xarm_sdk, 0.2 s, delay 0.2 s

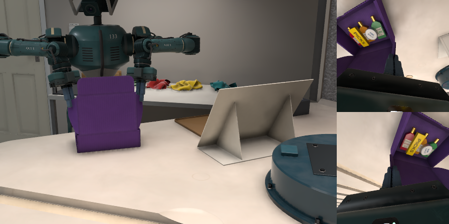R 549 -162 186, 30 15 -94, -53 85 -3, 2. L 548 101 189, 30 -15 -94, 53 84 4, 2. Base. Camera 2005 -180 542, -93 25 -27, 26 96 -1
right.set_servo_cartesian([549.2, -162.5, 186.1, -178.0, 19.9, -147.4])
right.set_gripper_position(15)
left.set_servo_cartesian([547.6, 101.3, 188.6, 177.8, 19.8, 146.9])
left.set_gripper_position(14)
base.move(0.0, 0.0, 0.0)

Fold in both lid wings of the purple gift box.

right.set_servo_cartesian([535.7, -155.6, 182.1, -178.4, 25.2, -162.8])
right.set_gripper_position(1)
left.set_servo_cartesian([534.7, 93.8, 183.5, 177.7, 25.2, 162.2])
left.set_gripper_position(0)
